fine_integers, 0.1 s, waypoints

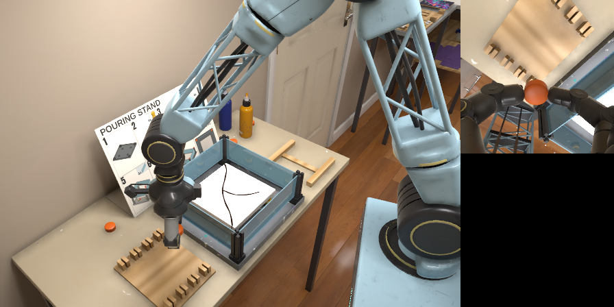R 591 86 167, 2 -1 -100, 35 -94 2, 28, tips 0 -28 158, 30 106 170, 0 23 160, -30 113 166. Base. Camera 251 622 897, 27 -73 -62, -94 -35 0
59093,8636,16667,30763,5524,210,2770,0,-2795,15781,3034,10629,16997,0,2306,16010,-3034,11342,16650,0,0,0

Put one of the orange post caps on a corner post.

48546,2572,16667,30622,6192,79,1329,0,-2546,15695,3034,10603,17011,0,1856,15819,-3034,11426,16552,50,-2,1
